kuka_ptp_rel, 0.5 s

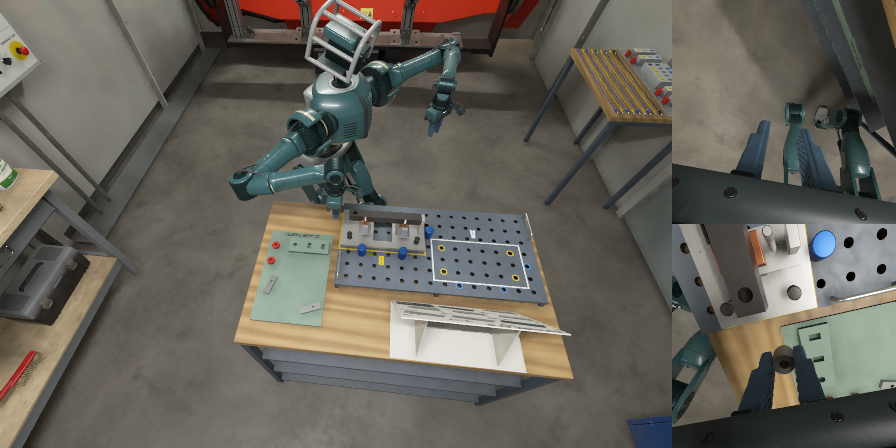R joints 117 86 -100 129 -78 103 8, 309 -350 998, -1 -1 -100, 59 -81 0, 21. L joints 119 58 -100 125 -69 94 59, 349 214 1028, 0 0 -100, -14 -99 0, 30. Torso joints 350. Base. Camera 792 -849 1915, -40 41 -82, 74 67 -3

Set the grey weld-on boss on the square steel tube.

R: PTP_REL {A1 -1.55, A2 -13.37, A3 1.84, A4 -5.13, A5 3.07, A6 -2.79, A7 7.83}
R: GRIP(0.9)
